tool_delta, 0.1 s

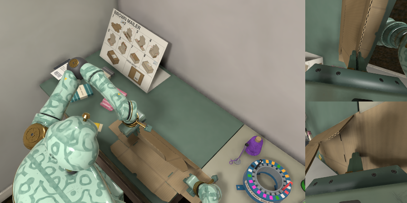R 165 1242 487, -36 75 56, 61 64 -46, 0. L -69 1007 617, 12 98 14, -70 19 -69, 3. Base. Camera 1258, 0 79 62, 100 0 0

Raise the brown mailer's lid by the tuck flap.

R498507507498499500500 L500426475501500500497 B500500500
